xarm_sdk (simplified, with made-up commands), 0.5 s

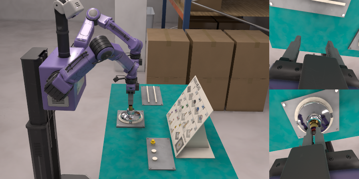R 407 25 117, 0 0 -100, 0 -100 0, 10. L 418 326 157, 0 0 -100, 0 -100 0, 66. Base. Camera 473 -1591 937, -3 91 -42, 100 4 2
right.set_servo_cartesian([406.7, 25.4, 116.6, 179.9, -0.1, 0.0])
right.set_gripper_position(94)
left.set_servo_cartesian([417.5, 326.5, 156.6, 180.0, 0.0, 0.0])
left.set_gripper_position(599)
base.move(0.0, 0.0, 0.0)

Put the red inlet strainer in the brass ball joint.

right.set_servo_cartesian([406.9, 25.8, 106.0, 180.0, -0.1, 0.0])
right.set_gripper_position(69)
left.set_servo_cartesian([417.4, 326.4, 156.7, 179.9, -0.1, 0.0])
